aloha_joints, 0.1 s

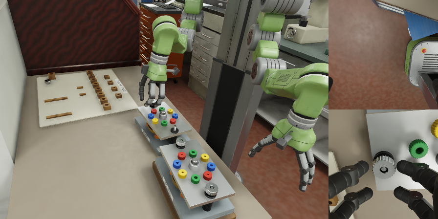R joints -33 -15 74 56 120 137 82, 473 13 97, 18 -5 -98, 24 97 -1, 32, tips 19 -24 147, 18 24 147, -18 21 146, -18 -22 146. L joints 44 -21 72 63 116 152 162, 358 468 72, 0 0 -100, 0 -100 0, 126, tips 18 74 147, 18 -74 147, -18 -74 147, -18 74 147. Torso joints 760. Base. Camera 914 590 520, -57 -63 -53, -77 64 7
[0.772, -0.368, 1.261, 1.102, 2.032, 2.655, 2.831, 1.00, 0.018, 0.074, 0.147, 0.018, -0.074, 0.147, -0.018, -0.074, 0.147, -0.018, 0.074, 0.147, -0.570, -0.265, 1.297, 0.973, 2.091, 2.389, 1.424, 0.26, 0.019, -0.024, 0.147, 0.018, 0.024, 0.147, -0.018, 0.021, 0.146, -0.018, -0.022, 0.146, 0.760, 0.000, 0.000, 0.000]

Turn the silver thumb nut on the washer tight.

[0.772, -0.368, 1.261, 1.103, 2.032, 2.655, 2.831, 1.00, 0.018, 0.074, 0.147, 0.018, -0.074, 0.147, -0.018, -0.074, 0.147, -0.018, 0.074, 0.147, -0.531, -0.318, 1.340, 0.982, 2.265, 2.290, 0.951, 0.26, 0.019, -0.024, 0.147, 0.018, 0.023, 0.147, -0.018, 0.023, 0.146, -0.018, -0.023, 0.146, 0.760, 0.000, 0.000, 0.000]
